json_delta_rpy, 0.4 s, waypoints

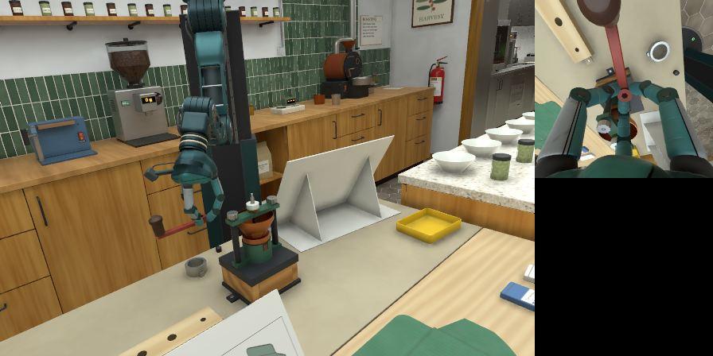R 494 -46 1004, -1 1 -100, -95 32 1, 15, tips 0 -15 152, 15 9 152, -14 8 151. Base. Camera 1244 65 1334, -95 6 -32, 9 99 -8

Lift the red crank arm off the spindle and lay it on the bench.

{"arm": {"position": {"x": 32.3, "y": -55.6, "z": -134.8}, "rotation": {"roll": -0.4, "pitch": -0.6, "yaw": -14.1}, "grip": 0.00, "thumb": {"thumb_x": 0.0, "thumb_y": 19.2, "thumb_z": -10.4}, "index": {"index_x": -24.9, "index_y": -14.9, "index_z": -17.1}, "middle": {"middle_x": 23.9, "middle_y": -13.9, "middle_z": -15.9}}, "base": {"forward": 0.2, "left": 0.0, "turn_left": 0.0}}
